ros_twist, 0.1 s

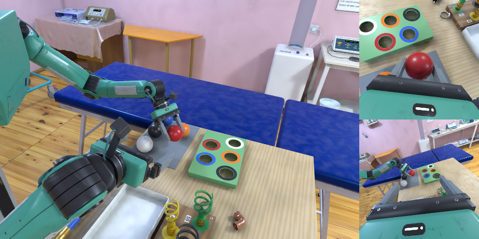R 529 -440 364, 57 76 -31, 78 -62 -8, 110. L 684 -41 92, 33 -57 -75, -89 -45 -5, 68. Camera 493 -893 731, 20 82 -54, 98 -21 4

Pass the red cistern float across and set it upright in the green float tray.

right_twist: {linear: {x: 0.073, y: 0.143, z: -0.048}, angular: {x: 0.10, y: 0.20, z: -0.11}}
right_gripper: {position: 0.110}
left_twist: {linear: {x: 0.056, y: -0.014, z: 0.147}, angular: {x: -0.43, y: 0.35, z: 0.27}}
left_gripper: {position: 0.058}
